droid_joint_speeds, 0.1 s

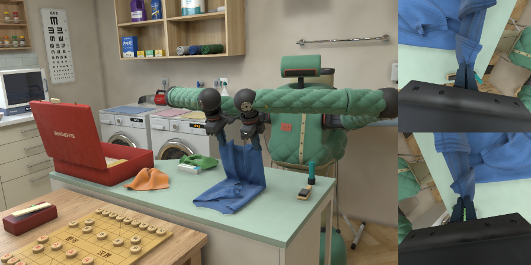R joints 108 31 -94 89 126 -106 -28, 750 -84 993, -40 0 -92, 92 0 -40, 6. L joints 110 30 -97 89 127 -105 -28, 749 69 992, -40 0 -92, -92 0 40, 2. Torso joints 444. Base. Camera 1912 639 1375, -79 -57 -24, -58 82 -5

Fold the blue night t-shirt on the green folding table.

[-0.13, -0.11, -0.10, -0.23, -0.08, -0.01, -0.17, 0.96, -0.15, -0.09, -0.08, -0.21, -0.05, -0.03, -0.15, 1.00, 0.015, 0.000, 0.000, 0.00]
